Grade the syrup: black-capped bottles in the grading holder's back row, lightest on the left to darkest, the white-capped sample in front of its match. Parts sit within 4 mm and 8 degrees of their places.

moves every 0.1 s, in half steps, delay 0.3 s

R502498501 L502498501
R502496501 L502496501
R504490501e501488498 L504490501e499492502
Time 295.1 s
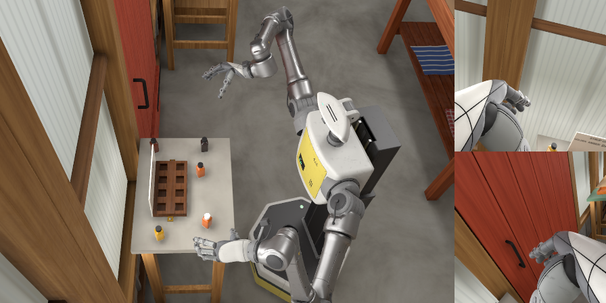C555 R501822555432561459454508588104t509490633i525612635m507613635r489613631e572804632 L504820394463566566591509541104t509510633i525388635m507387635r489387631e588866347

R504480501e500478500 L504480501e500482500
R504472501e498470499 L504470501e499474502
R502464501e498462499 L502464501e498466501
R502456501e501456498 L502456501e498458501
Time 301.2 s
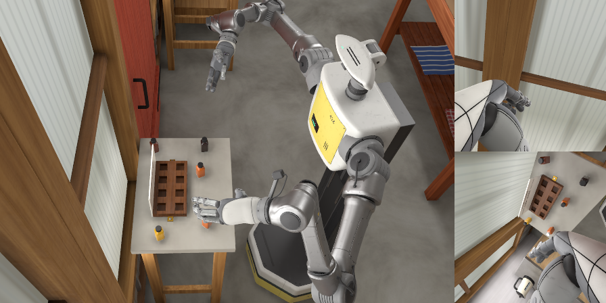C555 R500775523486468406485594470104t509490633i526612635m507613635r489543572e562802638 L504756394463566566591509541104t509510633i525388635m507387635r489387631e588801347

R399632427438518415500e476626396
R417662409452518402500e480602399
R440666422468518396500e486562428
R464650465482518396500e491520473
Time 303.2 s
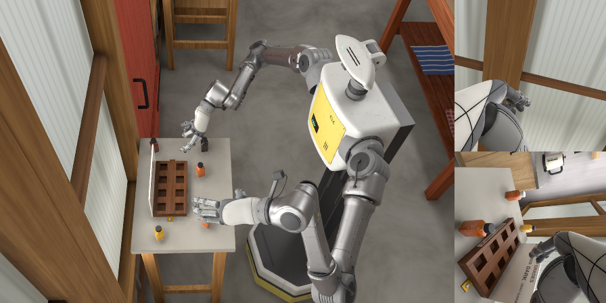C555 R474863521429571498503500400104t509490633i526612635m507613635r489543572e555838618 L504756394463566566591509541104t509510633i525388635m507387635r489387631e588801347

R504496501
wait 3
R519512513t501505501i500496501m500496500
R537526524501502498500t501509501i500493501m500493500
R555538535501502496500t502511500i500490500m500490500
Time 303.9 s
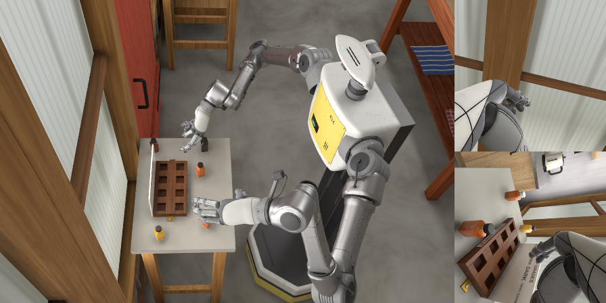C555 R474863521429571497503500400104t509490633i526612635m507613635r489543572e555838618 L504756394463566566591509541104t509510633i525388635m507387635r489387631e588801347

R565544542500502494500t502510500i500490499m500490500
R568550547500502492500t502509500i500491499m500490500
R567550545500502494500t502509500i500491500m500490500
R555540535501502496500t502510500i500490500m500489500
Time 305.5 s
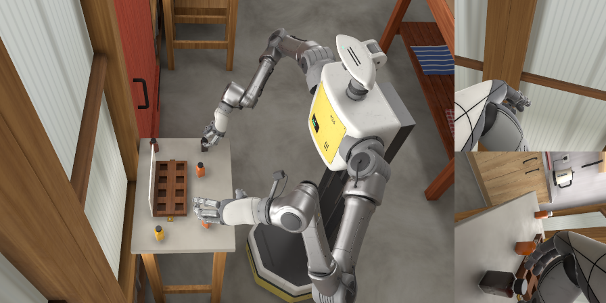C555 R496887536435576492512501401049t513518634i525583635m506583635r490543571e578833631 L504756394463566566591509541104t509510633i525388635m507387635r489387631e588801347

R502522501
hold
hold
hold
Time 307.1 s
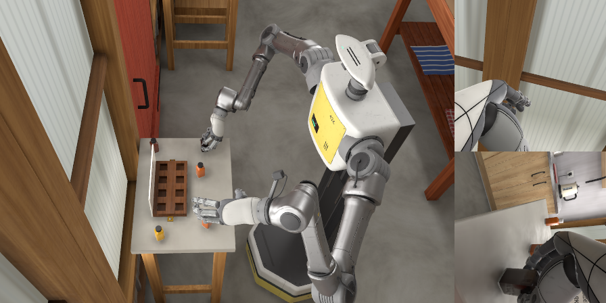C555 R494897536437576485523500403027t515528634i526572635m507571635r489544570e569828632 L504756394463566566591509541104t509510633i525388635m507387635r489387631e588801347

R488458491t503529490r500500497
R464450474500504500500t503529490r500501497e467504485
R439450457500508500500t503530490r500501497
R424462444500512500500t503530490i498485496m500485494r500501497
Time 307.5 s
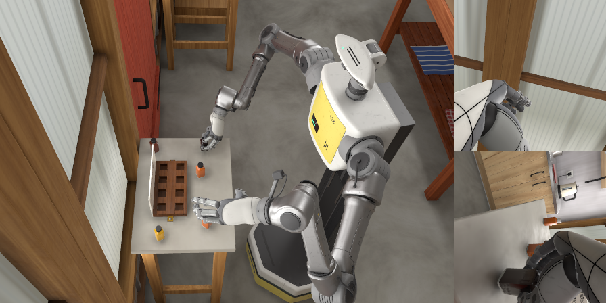C555 R493895536436576485523500403026t515530634i525572635m506571635r489544566e569827632 L504756394463566566591509541104t509510633i525388635m507387635r489387631e588801347

R417478438500514500500t503529490
R413488437500516500500t502529490r500501498
R413494437500516500500t502528490i499486495
R415498440499514502500t502528491i499486496m500486495r500502499
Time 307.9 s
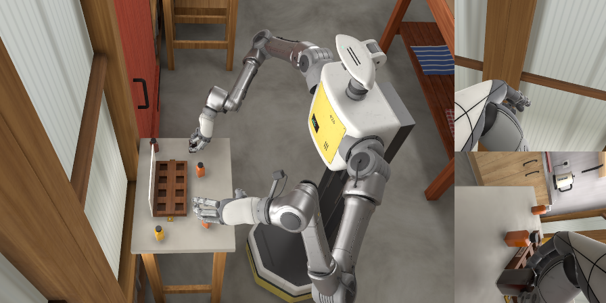C555 R481886528436576489517500402026t515529634i525571635m506571635r489545562e559831626 L504756394463566566591509541104t509510633i525388635m507387635r489387631e588801347

R418504445499510502500t502527491i499487496
R432510459500506500500t502527491
R451512474t502526491
R476508489t502526491i498488496
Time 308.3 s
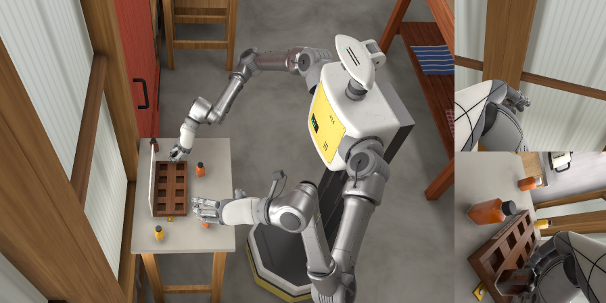C555 R462885514436576496506500400026t515529634i526571635m507571635r489546560e545841609 L504756394463566566591509541104t509510633i525388635m507387635r489387631e588801347

R496502499t502525492m499486495
Rt502525492m499487495
Rt502525492
Rt502525492
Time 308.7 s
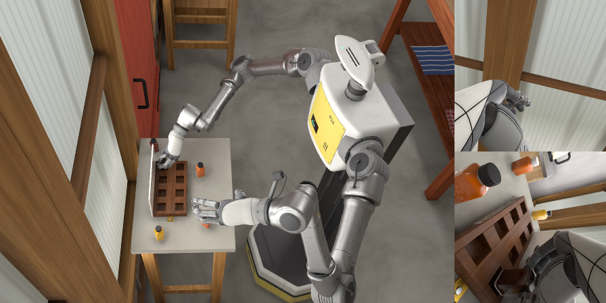C555 R450887507436577498504500400026t515529634i526571635m507571635r489547560e537842599 L504756394463566566591509541104t509510633i525388635m507387635r489387631e588801347

Rt502526492
R499500502t502526492m499486495
Rt502526491
Rt502526491
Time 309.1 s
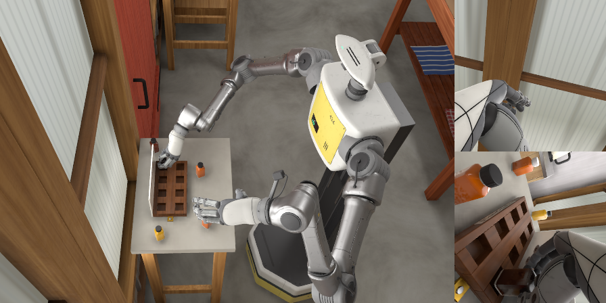C555 R450887508436576498504500400026t515529634i526571635m507571635r489547560e537842599 L504756394463566566591509541104t509510633i525388635m507387635r489387631e588801347

Rt502526492
Rt502527491m499486494
Rt502527491
R500500500499500496500t502527491
R494502498498496483500t503527491
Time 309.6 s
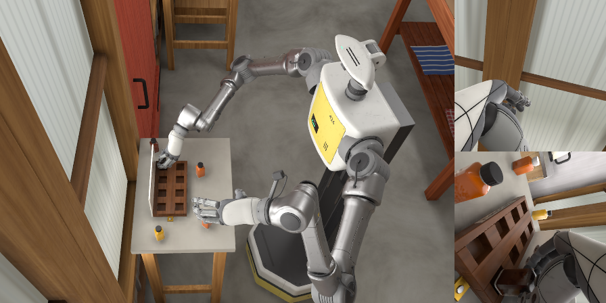C555 R450888508436576498504500400026t515529634i526571635m507571636r489547560e537842599 L504756394463566566591509541104t509510633i525388635m507387635r489387631e588801347

R494502498499496481500t503527491
R496504499499498489500t503527491
R502508501t503527491
R502508501t503527490
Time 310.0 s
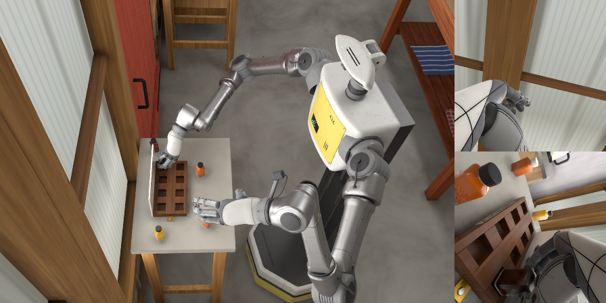C555 R450888508438578497504500400026t515529634i526571635m507571635r489547560e535839599 L504756394463566566591509541104t509510633i525388635m507387635r489387631e588801347

R503508503t503527490
R501510502t503528490
R502510501t503528490i498487496
R502510501t503529490m499485494
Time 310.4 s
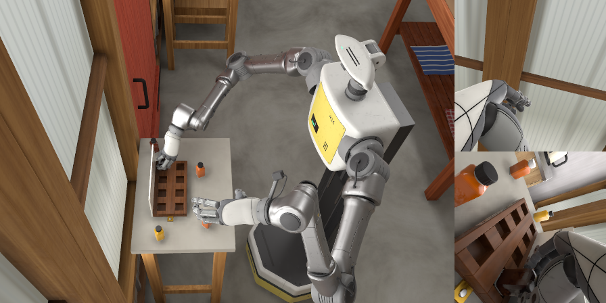C555 R449890507444583496506499400026t515529634i526571635m507571635r489547560e532837598 L504756394463566566591509541104t509510633i525388635m507387635r489387631e588801347

R502508501t503529490
R502508501t503528490e501510490
R502508501t503528490
R502498501t503528490
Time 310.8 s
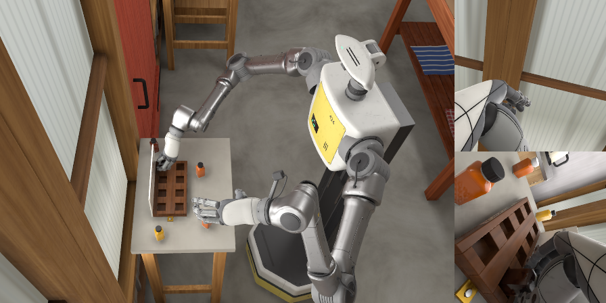C555 R449893507444583496506499400026t515529634i526571635m507571635r489547560e533838598 L504756394463566566591509541104t509510633i525388635m507387635r489387631e588801347

Rt503529490
Rt503529490
Rt503529490
Rt503529490
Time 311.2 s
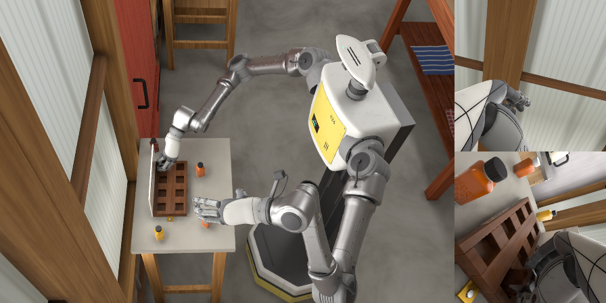C555 R449893507444583496506499400026t515529634i526571635m506571635r489547560e533839597 L505756394463566566591509541104t509510633i525388635m507387635r489387631e588801347

Rt503529490
Rt503529490
R500500500t503529490
R502502501t503529490
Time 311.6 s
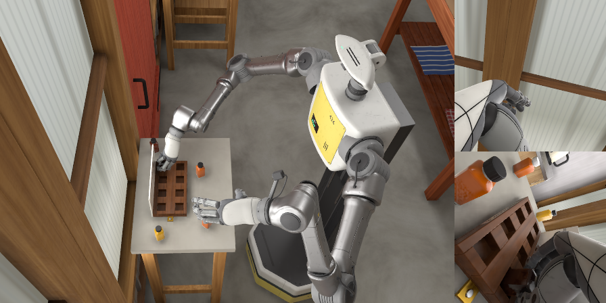C555 R449893507444583496506499400026t515529634i526571635m506571635r489547560e533839597 L504756394463566566591509541104t509510633i525388635m507387635r489387631e588801347

R502504501t503530490
R500506500t503530490
Rt503529490
Rt503529490
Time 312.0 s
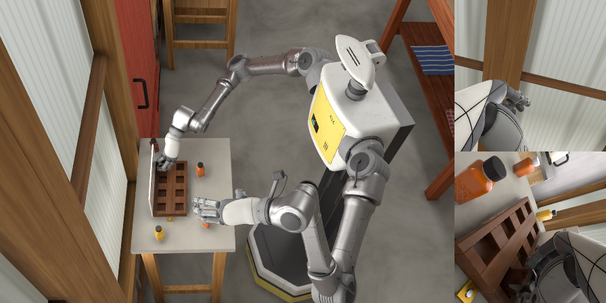C555 R449893507444583496506499400026t515529634i526571635m506571635r489547560e533839597 L504756394463566566591509541104t509510633i525388635m507387635r489387631e588801347

Rt502529490
Rt502529490
Rt502525492i499489497m500488495
Rt501511497i499495499m500495498
R501504502t500499500i500501500m499500500
R501502502m500501500
Ri500501500m500501500
Rt500501500i500501500m500501500
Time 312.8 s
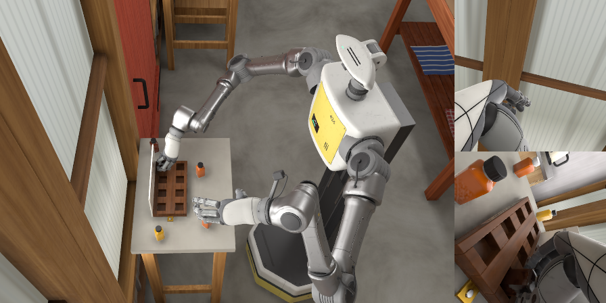C555 R449893507444583496505499400026t515529634i526571635m506571635r489547560e533840597 L504756394463566566591509541104t509510633i525388635m507387635r489387631e588801347

R501498502t500499500i500503500m500503500
R505480503t499496500i500505500m500505500r500499502
R507458504r500497506
R513438512500496500500t500498500m501503500r500497507
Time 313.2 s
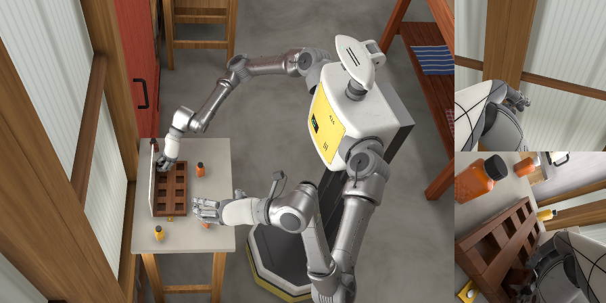C555 R449894507444583496506499400030t515526634i526572635m506572635r489547560e533840597 L504756394463566566591509541104t509510633i525388635m507387635r489387631e588801347

R517426523499492502500t500501500m501501500r500498507
R505442543498484506500r500499505
R486470560498474508500
R476488566497470510500
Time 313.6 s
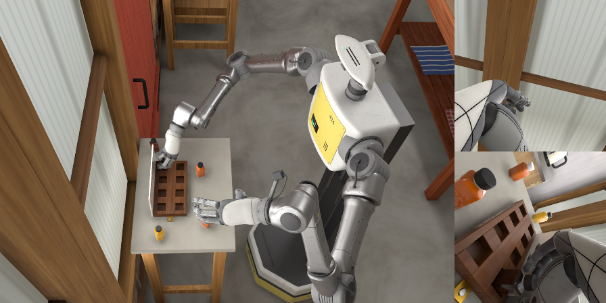C555 R450886509444583495507499400038t514523634i526577635m506577635r489544566e533836601 L504756394463566566591509541104t509510633i525388635m507387635r489387631e588801347

R471498563497470510500r500500501
R471506563497470510500
R475512564499470510500
R481514557498476508500
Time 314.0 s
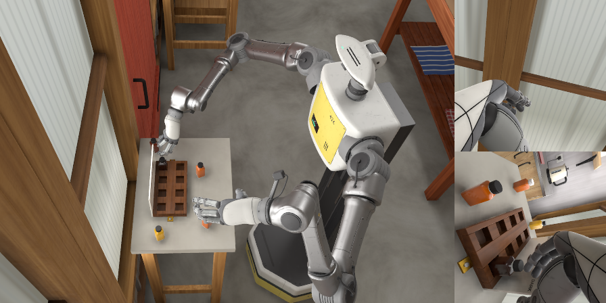C555 R448878519440579485523499403037t514524634i526577635m507578635r489543571e531820611 L504756394463566566591509541104t509510633i525388635m507387635r489387631e588801347

R486516544498486506500
R493512527499492502500
hold
hold
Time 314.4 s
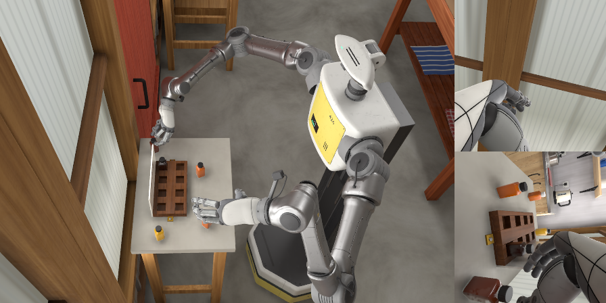C555 R442880532439574471543499410037t514524634i526577635m507578635r489543571e531817613 L504756394463566566591509541104t509510633i525388635m507387635r489387631e588801347

R502498501
hold
R500504500t499497500i500503500m500503500
R499522498t499494500i500506500m500506500
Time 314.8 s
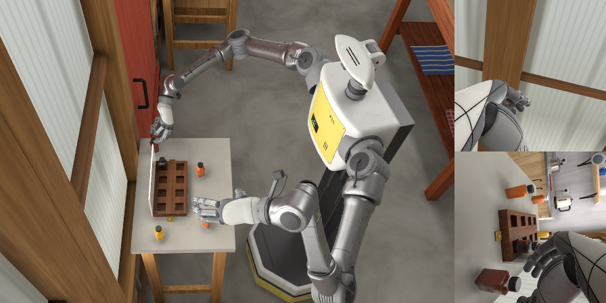C555 R441882535440573468546499411037t514524634i526577635m507578635r489543571e531819612 L504756394463566566591509541104t509510633i525388635m507387635r489387631e588801347

R495540497501500502500
R495552495
R497552497
R499542498
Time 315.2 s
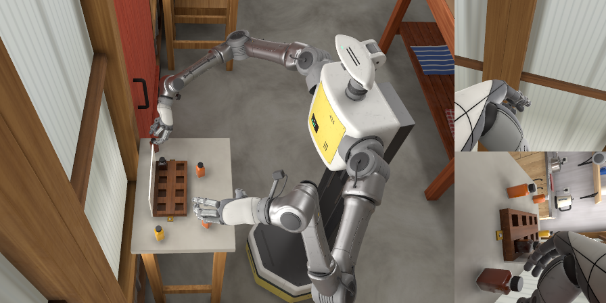C555 R441884535440573468546499411043t514521634i526580635m507581635r489543571e531820611 L504756394463566566591509541104t509510633i525388635m507387635r489387631e588801347

R500526500
R502510501
hold
hold
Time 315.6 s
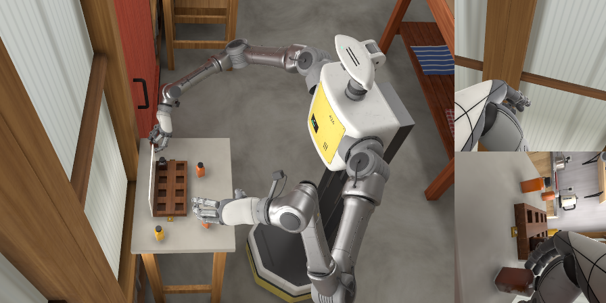C555 R439894534439573468546500411049t513518634i526583635m507584635r489543571e530827606 L504756394463566566591509541104t509510633i525388635m507387635r489387631e588801347

hold
R502498501500498500500
Rt500502500m500499500
Rt501505500i500496500m500496500
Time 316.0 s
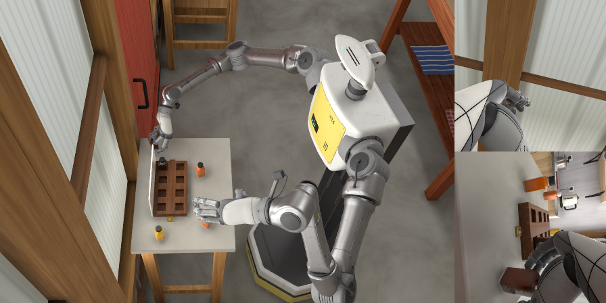C555 R439897534439573469546500411049t513518634i526583635m507584635r489543571e530828605 L504756394463566566591509541104t509510633i525388635m507387635r489387631e588801347

Rt501508500i500493500m500492500
Rt502510500i500490500m500490500
Rt502510500i500489500m500489500
Rt500501500i500499500m500499500
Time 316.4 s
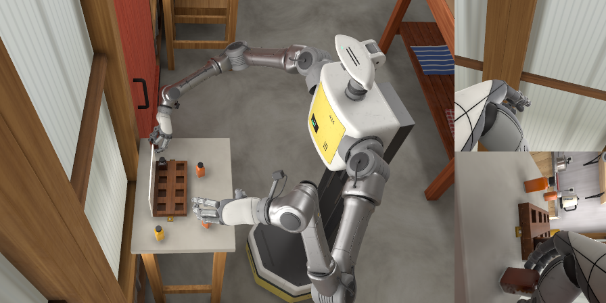C555 R439897534440573468547500412043t514521634i526581635m507581635r489543571e530828605 L504756394463566566591509541104t509510633i525388635m507387635r489387631e588801347

Rt501510497i499497499m500496498r500500498
Rt502523492i499492497m499491495r500500497
R502496501t503528490i498487496m499487495r500500497
R504480499t502526491m499487495r500500497
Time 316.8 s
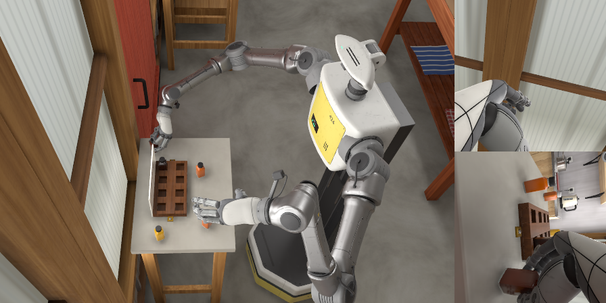C555 R439897534440573468547500412030t515527634i526574635m507573636r489543571e530828605 L504756394463566566591509541104t509510633i525388635m507387635r489387631e588801347

R505460497t502527491i498485496m499485495r500500497e493476511
R508438492500504500500t502527491r500500497
R516420486500508500500t502527491r500501497
R529414469500512500500t502527490r500501497
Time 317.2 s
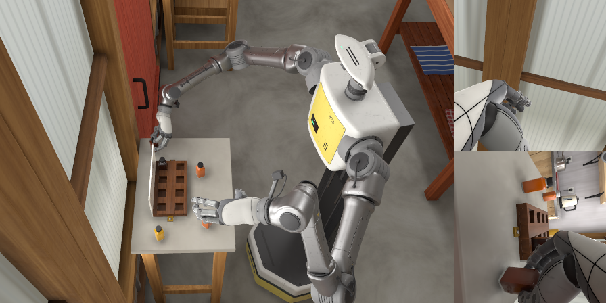C555 R439894534440573468547500412026t515531633i525573635m506573635r489543567e530827606 L504756394463566566591509541104t509510633i525388635m507387635r489387631e588801347

R540422453500516500500t502528490r500501497
R550442439499518502500t502528490
R559460427500518500500t502527490r500501498
R565476420498518499500t501527490
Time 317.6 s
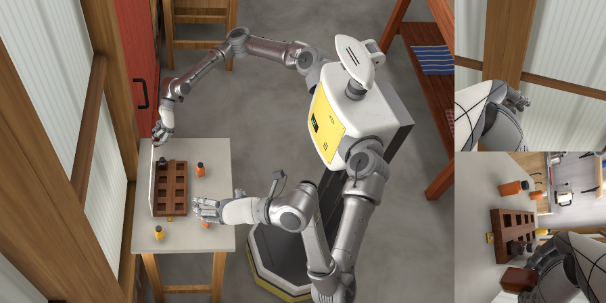C555 R443878529437573473540501408026t515531633i525573635m506572635r489544563e531817613 L504756394463566566591509541104t509510633i525388635m507387635r489387631e588801347

R566490416498520501500t501527490r500501499
R562500417498522501500t501527490r500501499
R555506419498522501500t501527490
R531520423499522502500t501527490
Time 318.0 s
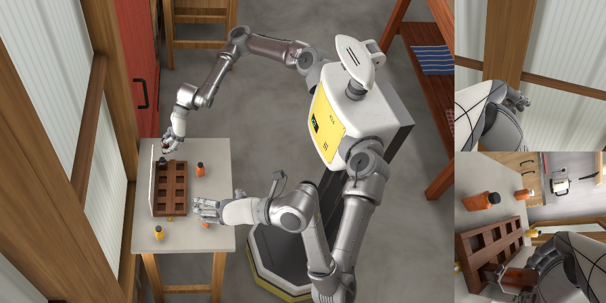C555 R456871513435574483527502404026t515531633i525573635m506572635r489545561e533817615 L504756394463566566591509541104t509510633i525388635m507387635r489387631e588801347

R500536432499520502500t501527490m500486494e510592408
R465548453499516502500t501527490
R441554482499512502500t500527490
R442548499499508502500t500527490
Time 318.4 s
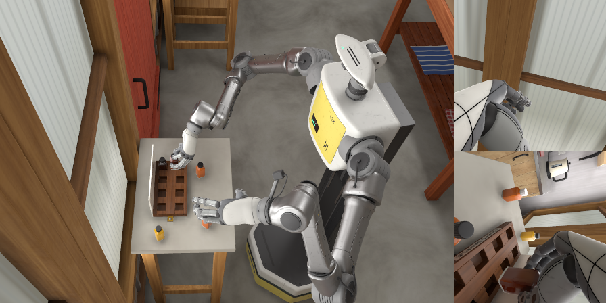C555 R464874496432573493511501401026t515531633i525573635m506572635r489546560e537840601 L504756394463566566591509541104t509510633i525388635m507387635r489387631e588801347

R457540505t500527490
R476522506t500527490
R493506504t500527490
Rt500527490
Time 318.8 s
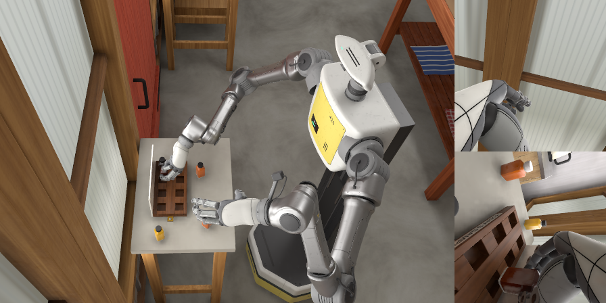C555 R453885491432573499503500400026t515531633i525573635m506572635r489546560e537849588 L504756394463566566591509541104t509510633i525388635m507387635r489387631e588801347

Rt500527490
Rt500527490
R501502504t499527490
R501508504501498498500t499527490
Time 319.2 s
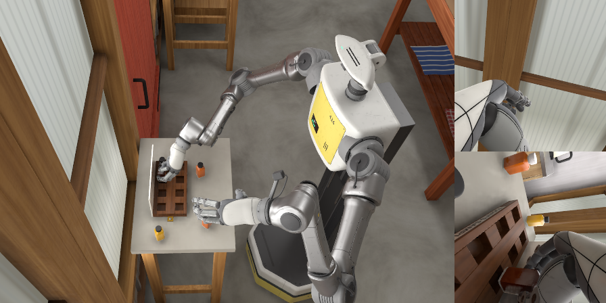C555 R451887492431573498503501400026t515531633i525573635m506572635r489546560e536850587 L504756394463566566591509541104t509510633i525388635m507387635r489387631e588801347

R501510504501496498500t499527490
R501508504500496500500t499527490i499486496
R503508505t499527490
R503508503500498500500t499527490
R502508501t499527490
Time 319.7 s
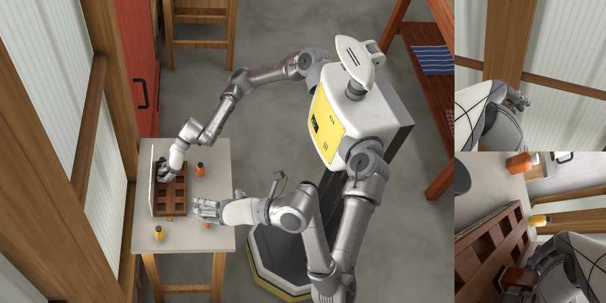C555 R451889492432573498504501400026t515531633i525573635m506572635r489546560e536849587 L504756394463566566591509541104t509510633i525388635m507387635r489387631e588801347

R501510502t499527490
R503510503t499527490
R504508501t499527490
R502508501t498527490
